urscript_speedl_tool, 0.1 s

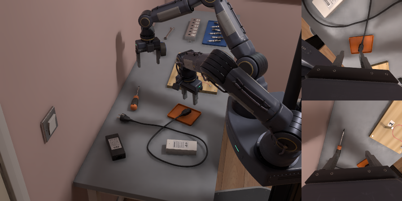R -14 1003 1588, 3 100 -9, 95 0 31, 86. L 170 1034 1339, 12 98 12, -71 0 70, 48. Base. Camera 1184, 0 61 79, 100 0 0

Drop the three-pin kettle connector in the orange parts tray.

halt
